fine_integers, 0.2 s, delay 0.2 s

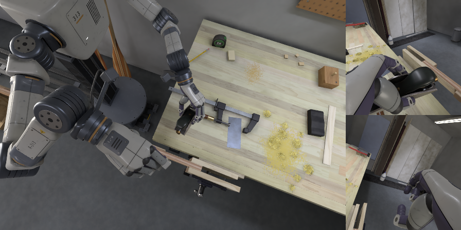R 589 -389 422, 54 4 -84, 81 -30 50, 13, tips 17 27 106, 17 67 108, 6 43 74, -10 40 66, -22 39 59. L 616 -191 151, 4 -58 -81, -96 21 -20, 44, tips 15 -16 124, 24 -75 126, 7 -75 126, -10 -43 55, -22 -42 51. Base. Camera 624 -417 862, -9 28 -95, 93 35 1
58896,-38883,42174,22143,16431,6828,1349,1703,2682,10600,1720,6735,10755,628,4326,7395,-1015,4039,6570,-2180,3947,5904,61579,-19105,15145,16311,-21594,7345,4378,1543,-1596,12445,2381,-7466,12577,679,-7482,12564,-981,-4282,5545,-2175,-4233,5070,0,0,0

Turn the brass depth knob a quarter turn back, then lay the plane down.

58683,-39241,42259,22258,16562,6700,1360,1722,2588,10609,1708,6721,10740,627,4341,7373,-1025,4026,6486,-2160,3948,5914,60494,-22847,7909,18680,-19149,5224,2911,2064,-5718,11058,2142,-5719,12132,578,-5870,12061,-994,-4310,5522,-2142,-4230,5075,-8,-2,0
